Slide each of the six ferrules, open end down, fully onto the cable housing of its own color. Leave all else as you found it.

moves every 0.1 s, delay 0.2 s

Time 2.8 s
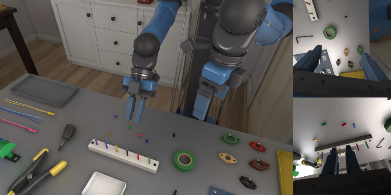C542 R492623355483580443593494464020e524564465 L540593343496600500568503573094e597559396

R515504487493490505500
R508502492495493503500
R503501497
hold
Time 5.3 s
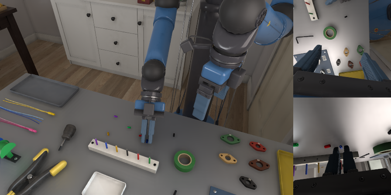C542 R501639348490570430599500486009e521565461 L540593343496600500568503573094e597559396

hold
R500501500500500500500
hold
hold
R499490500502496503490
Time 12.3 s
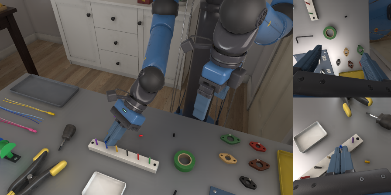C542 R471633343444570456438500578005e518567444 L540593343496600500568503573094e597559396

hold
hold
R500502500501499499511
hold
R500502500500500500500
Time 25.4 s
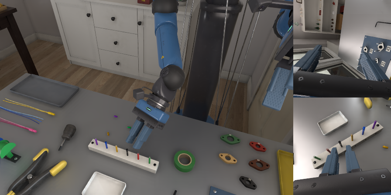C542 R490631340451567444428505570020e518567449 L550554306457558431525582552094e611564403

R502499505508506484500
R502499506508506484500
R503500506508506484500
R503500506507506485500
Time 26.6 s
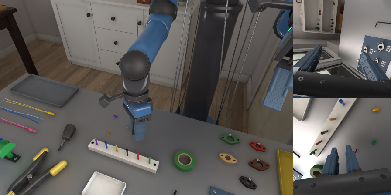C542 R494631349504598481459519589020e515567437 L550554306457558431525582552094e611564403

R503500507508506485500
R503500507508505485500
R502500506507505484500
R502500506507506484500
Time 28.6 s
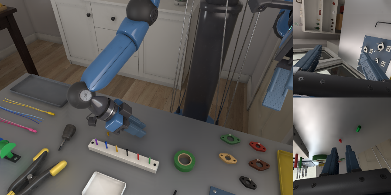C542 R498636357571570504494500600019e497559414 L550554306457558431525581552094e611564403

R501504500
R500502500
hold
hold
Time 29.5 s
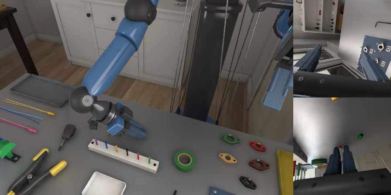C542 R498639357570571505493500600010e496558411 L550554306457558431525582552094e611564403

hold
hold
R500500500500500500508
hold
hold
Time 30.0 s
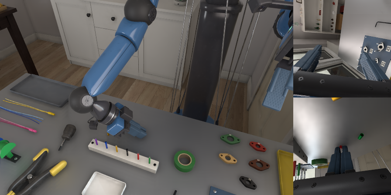C542 R498639357570571505493500600005e495558411 L550554306457558431525582552094e611564403

hold
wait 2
R500489499498498505490
R500478498496496510500
R501477497495495513500
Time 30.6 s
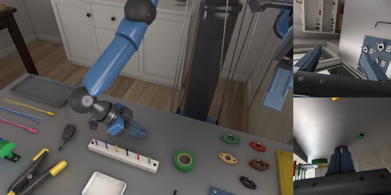C542 R498639357570571505493500600005e495558411 L550554306457558431525582552094e611564403

R502480495495494514500
R501485492494494515500
R500490491494494516500
R500495490494494516500
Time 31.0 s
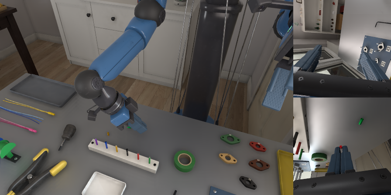C542 R498630355555583504485505599005e504563420 L550554306457558431525582552094e611564403

R501498489494494516500
R501500489494493516500
R500500489493493516500
R500499489493494516500
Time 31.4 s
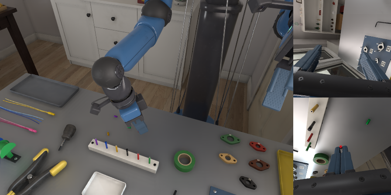C542 R498628351533594500474509596005e509564424 L550554306457558431525581552094e611564403

R501500488494494516500
R500500488494494516500
R500500488493494516500
R501500489493494516500
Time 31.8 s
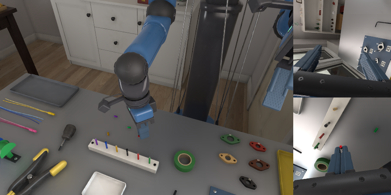C542 R499628346509599493462510592005e513565427 L550554306457558431525582552094e611564403

R501499489494494516500
R500499490494493516500
R500500491494493516500
R500501492493494516500
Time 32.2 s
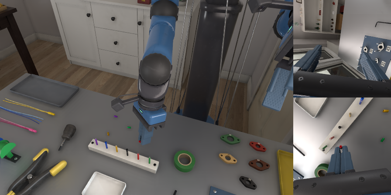C542 R499627340486597483451508587005e516566430 L550554306457558431525581552094e611564403

R500500493493494515500
R500500495495495513500
R501499496496496511500
R501499497497497506500
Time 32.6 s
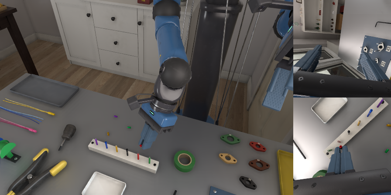C542 R499628337465589471441503581005e518566433 L550554306457558431525581552094e611564403

R500500499499499502500
hold
hold
R496501497
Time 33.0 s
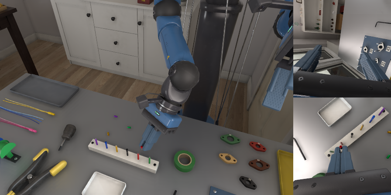C542 R499627335457584466437500578005e518567434 L550554306457558431525582552094e611564403

R492503495
R493504495
R496504497
R498503499
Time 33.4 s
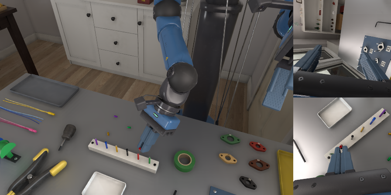C542 R497628334457584466438500578005e518566433 L550554306457558431525582552094e611564403

R499502500
R500502500
R500502500
R501502500498500502500
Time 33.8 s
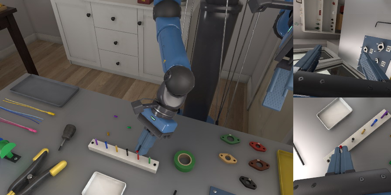C542 R496630333457584466438500578005e518566432 L550554306457558431525581552094e611564403

R501502500496500505500
R500502501494500507500
R500502501493500508500
R500502500494500508500
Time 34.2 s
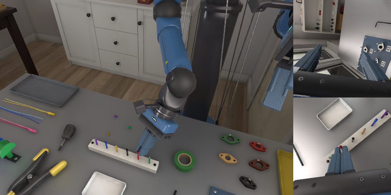C542 R496631333454581464438500578005e518566433 L550554306457558431525582552094e611564403

R500502500496500506500
R500502500498500503500
hold
hold
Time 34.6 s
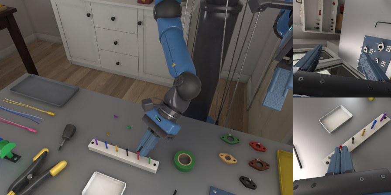C542 R496631333445571457438500578005e519567435 L550554306457558431525581552094e611564403

R500502500500500500505
R500503500
R500504500
R500504500
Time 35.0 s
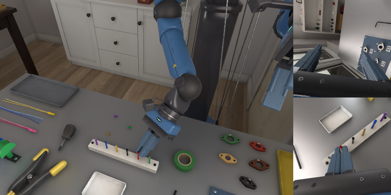C542 R496632333444571456438500578005e519567435 L550554306457558431525582552094e611564403

R500504500
R500503500
hold
hold
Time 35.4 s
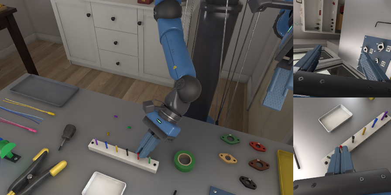C542 R496633333444570456438500578005e519566434 L550554306457558431525582552094e611564403

hold
R500502500500500499511
hold
hold
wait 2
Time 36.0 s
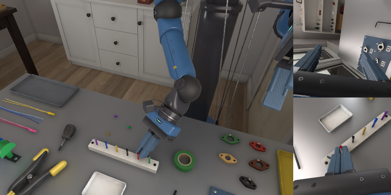C542 R496634333444570456438500578009e519566434 L551554306457558431525582552094e611564403

hold
R502496502
R505490505
R506490507501501498504
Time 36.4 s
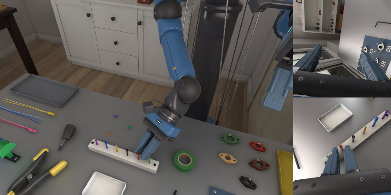C542 R496634333445571456438500578016e519567434 L550554306457558431525581552094e611564403

R504495507501504494500
R501499507501506489500
R498500509501508486500
R495500511501509484500
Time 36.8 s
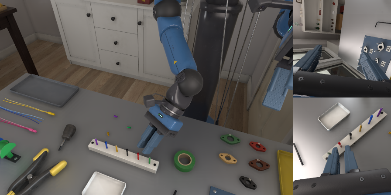C542 R498631336448575459441504581017e519567437 L550554306457558431525582552094e611564403

R493500512501509484500
R492500514501509484500
R492499514501509484500
R491500515502509485500
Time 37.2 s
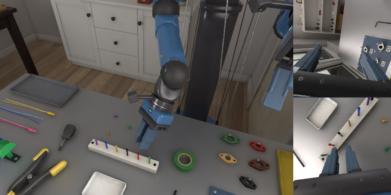C542 R495631341462586466455515588020e518567439 L550554306457558431525582552094e611564403

R491500516502508485500
R490500517501509484500
R489500517501509484500
R489500517501509484500
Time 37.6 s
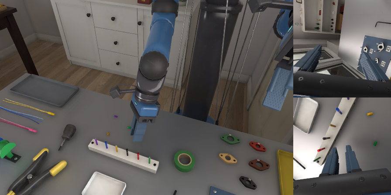C542 R492631348480594472471522593020e517567442 L550554306457558431525582552094e611564403

R490500518501509484500
R490500519502509485500
R489500519502509485500
R489500518501509484500
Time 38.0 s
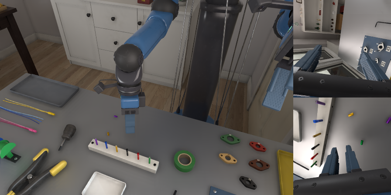C542 R487631356501597475491525596020e518567444 L550554306457558431525582552094e611564403

R489500518501508484500
R490500518502508484500
R490500517502509485500
R490500516502509485500
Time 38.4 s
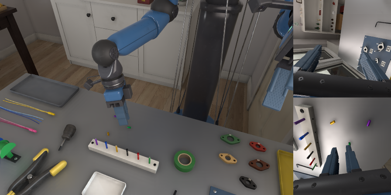C542 R482631364521594475510523597020e517567443 L550554306457558431525582552094e611564403

R491500516502509484500
R491499515502509484500
R492499514501509484500
R493501512501509484500
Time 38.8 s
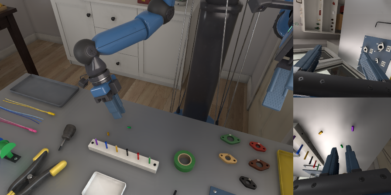C542 R478631370538589473526517595020e513567440 L550554306457558431525582552094e611564403

R493503511502508485500
R494504510502507486500
R496506507501507488500
R498505504501505492500
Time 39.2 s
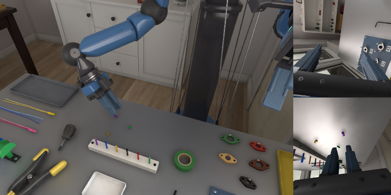C542 R474632376556576468544506590020e507566437 L550554306457558431525582552094e611564403

R499503502
hold
R500500500500500500500
hold
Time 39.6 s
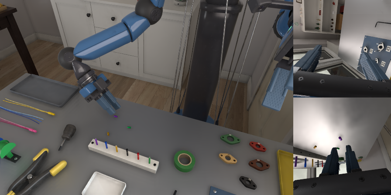C542 R473633378562571466549500587020e503565436 L550554306457558431525581552094e611564403

hold
R502505500500497500497
R503510500500494500500
R502512499500493500500
R501511499500493501500
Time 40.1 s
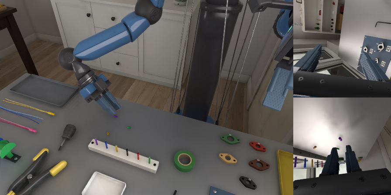C542 R474634378562571467547500588020e502565435 L550554306457558431525582552094e611564403

R501508500500496501497
R500504501500499500500
hold
hold
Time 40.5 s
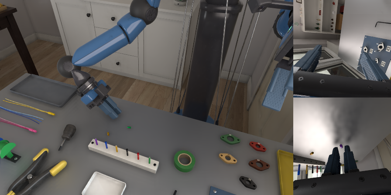C542 R474639378565571472539500592014e498564432 L550554306457558431525581552094e611564403

R500500500500500500497
hold
R500500500500500500497
hold
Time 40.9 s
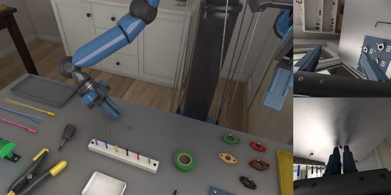C542 R474639378565571472539500592011e498564432 L550554306457558431525582552094e611564403

R501500500500500500497
hold
R500500500
hold
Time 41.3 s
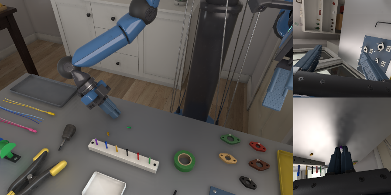C542 R474639378565571472539500592005e498564432 L550554306457558431525582552094e611564403

hold
R500489499499497504500
R499478497499494509500
R499477495499493512500
R500480493498491514500
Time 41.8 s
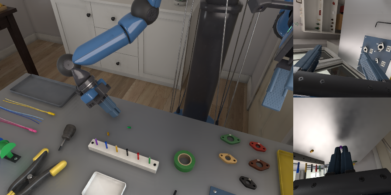C542 R474636377563573474536502593005e499564433 L550554306457558431525581552094e611564403

R499485492498490514500
R497490491498491514500
R496495489498491514500
R496498489498491515500
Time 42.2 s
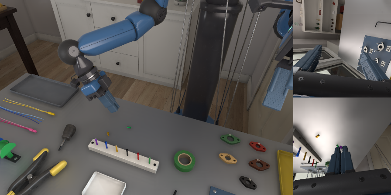C542 R474628374549585479522511597005e506566435 L551554306457558431525582552094e611564403

R496499488498490515500
R497500488498490515500
R497500487497491515500
R497500487497491514500
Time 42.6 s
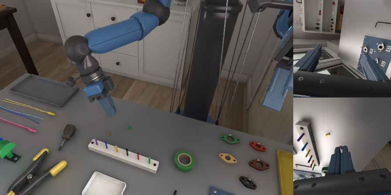C542 R472628369531593483504517598005e509566436 L550554306457558431525581552094e611564403

R496499487498491514500
R496500486498491515500
R496500486498491515500
R497499487498491515500
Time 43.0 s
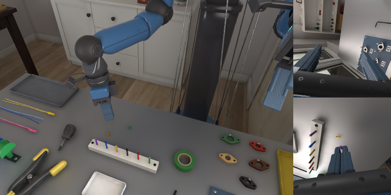C542 R470628363512598482486519597005e512567437 L550554306457558431525582552094e611564403

R497500488498491515500
R496500488498491515500
R496499487498490514500
R497499488498490514500
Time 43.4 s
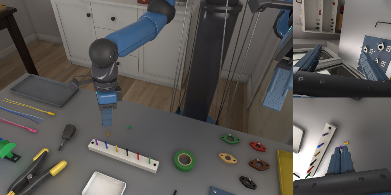C542 R469628357492598480468516593005e514567438 L550554306457558431525581552094e611564403

R497500489497491515500
R497500490497491515500
R498500492498491515500
R498500493498491514500
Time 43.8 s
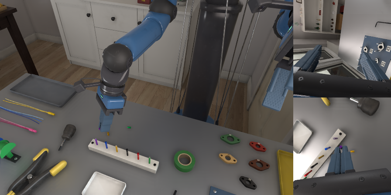C542 R467628352474593474451510587005e515567439 L550554306457558431525581552094e611564403

R498500494498492512500
R499500495498494510500
R500500498499497506500
hold
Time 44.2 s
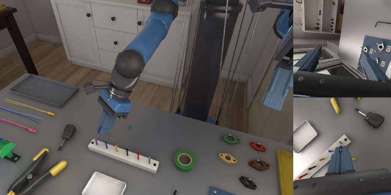C542 R466628349459585467439501580005e517567442 L550554306457558431525582552094e611564403

R500499500
hold
hold
hold
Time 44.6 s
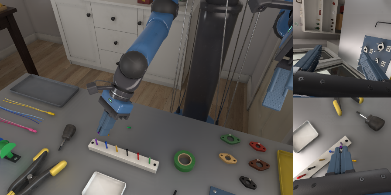C542 R466628348457584466438500579005e517567443 L550554306457558431525582552094e611564403

R496501497
R492503494
R493504495
R496504497
R498503498
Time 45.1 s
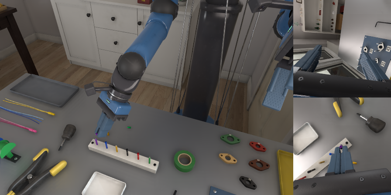C542 R464628347457584466438500579005e517567441 L551554306457558431525582552094e611564403

R499502499
R500502501
R501502501
R500502500498500502500
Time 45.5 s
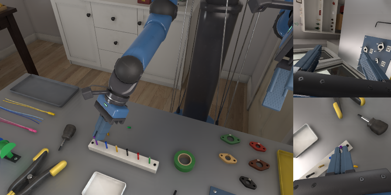C542 R463630346457584466438500579005e516567440 L550554306457558431525581552094e611564403

R500503501497500504500
R500503501495499507500
R500503500493500509500
R500504500494500508500
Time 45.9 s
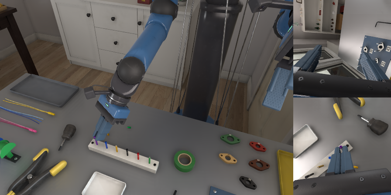C542 R463630346454581464438500579005e517567441 L551554306457558431525582552094e611564403

R500503500496500505500
R500503500498500502500
hold
hold
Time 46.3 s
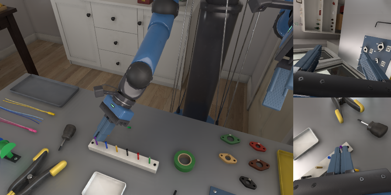C542 R463631346445571456438500578005e518567445 L550554306457558431525582552094e611564403

hold
R500502500500500500505
R500504500
R500504500
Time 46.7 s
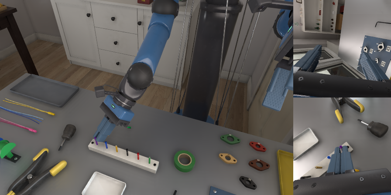C542 R463632346445571456438500578005e518567445 L550554306457558431525582552094e611564403

R500504500
R500504500
hold
R500504500
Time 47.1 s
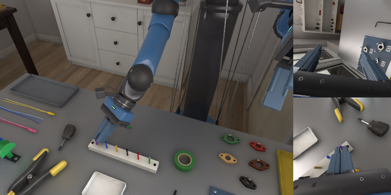C542 R463633346444570456438500578005e518567445 L551554306457558431525582552094e611564403

hold
hold
R500504500501500499511
hold
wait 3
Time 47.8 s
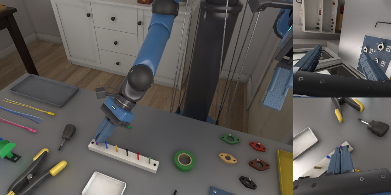C542 R463633346444570456438500578005e518567445 L551554306457558431525582552094e611564403

hold
R502496502
R506489505
R507489506499501498504 L501499501
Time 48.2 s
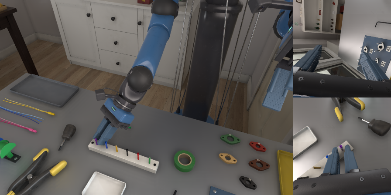C542 R463634346445571456438500578016e518567444 L550554306457558431525581552094e611564403

R506494505498504494500
R504499504498508491500
R502500502497511488500
R501500502496512487500
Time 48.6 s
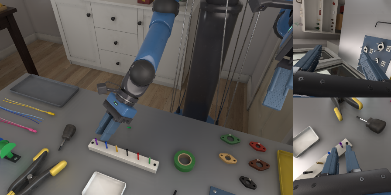C542 R466631348446572457440504580020e519567447 L551554306457558431525582552094e611564403

R501500502496511487500
R501500502496511486500
R501500503496512486500
R500499503496512487500
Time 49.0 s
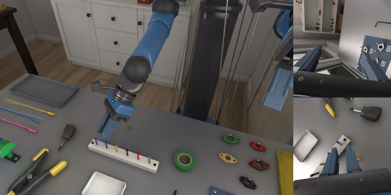C542 R466631349454580461457518588020e518567446 L551554306457558431525581552094e611564403

R500499502496511487500
R501500502496511487500
R501500503496512486500
R501500503496512486500
